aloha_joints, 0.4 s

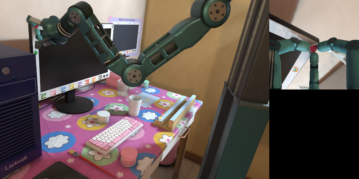R joints -19 40 102 -29 -97 23, 708 67 450, 94 -34 2, -2 0 100, 17, tips 0 -18 137, 14 8 137, -14 8 136. Torso joints 688. Base. Camera 188 798 548, 14 -92 -36, -98 -19 11
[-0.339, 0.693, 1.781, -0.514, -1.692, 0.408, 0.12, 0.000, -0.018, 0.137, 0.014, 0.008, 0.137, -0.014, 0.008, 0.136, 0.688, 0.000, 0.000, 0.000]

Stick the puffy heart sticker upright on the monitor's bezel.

[-0.330, 0.703, 1.755, -0.506, -1.675, 0.413, 0.01, 0.000, -0.015, 0.135, 0.011, 0.006, 0.135, -0.012, 0.007, 0.135, 0.688, 0.000, 0.000, 0.000]
